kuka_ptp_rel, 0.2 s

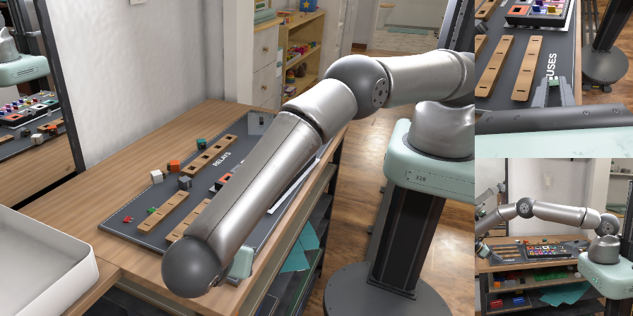R joints 26 76 6 49 -32 103 -26, 500 -313 32, -79 -14 -60, -17 99 -1, 17. Torso joints 482. Base. Camera 948 -71 521, -77 -41 -49, -47 88 0

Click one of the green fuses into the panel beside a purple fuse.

PTP_REL {A1 2.21, A2 -9.13, A3 1.28, A4 12.18, A5 1.37, A6 -9.10, A7 2.97}
GRIP(0.0)
